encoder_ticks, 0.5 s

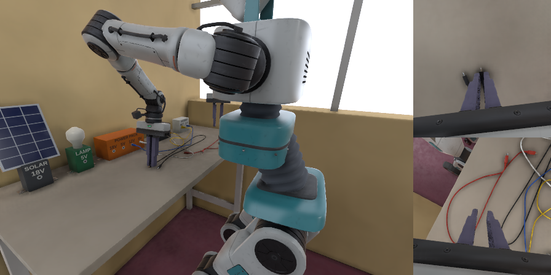R joints 107 82 -112 120 -81 82 -73, 342 -334 104, -7 16 -98, 94 35 0, 21. L joints 104 7 -128 90 -75 64 172, 437 74 15, -2 17 -98, 99 13 0, 9. Torso joints 297. Base. Camera -94 585 352, 46 -84 -30, -87 -48 2
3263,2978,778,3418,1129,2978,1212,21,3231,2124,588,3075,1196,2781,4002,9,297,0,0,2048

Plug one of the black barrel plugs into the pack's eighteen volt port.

3263,2977,778,3417,1129,2978,1213,21,3260,2147,611,3089,1182,2804,3835,0,297,0,0,2048
